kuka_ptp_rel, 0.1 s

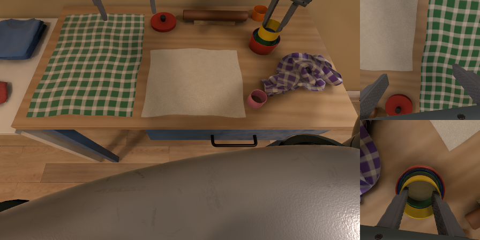R joints 77 64 -70 97 -95 99 -91, 588 -468 915, -1 0 -100, 84 54 0, 46. L joints 96 16 -77 90 -84 104 -105, 608 22 1042, 0 0 -100, 0 100 0, 128. Torso joints 649. Base. Head -13 66. Camera 114 -15 1350, 39 -9 -92, -22 -98 0

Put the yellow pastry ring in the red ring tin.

R: GRIP(50.7)
